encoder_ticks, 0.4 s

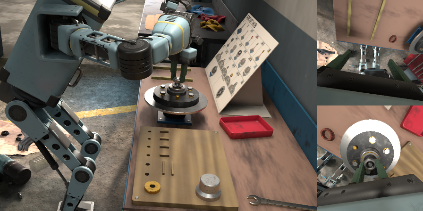R joints 119 48 -80 113 -86 99 -163, 467 -213 144, 0 0 -100, 76 -66 0, 31. L joints 132 56 -88 110 -57 95 -121, 419 226 209, -24 -27 -93, 5 -96 27, 110. Torso joints 381. Base. Camera 346 -1474 654, 4 89 -45, 100 -1 7
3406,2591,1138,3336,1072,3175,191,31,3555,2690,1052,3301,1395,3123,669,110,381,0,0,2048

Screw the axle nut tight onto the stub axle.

3397,2589,1134,3335,1062,3169,253,0,3555,2690,1052,3300,1395,3124,668,110,381,0,0,2048
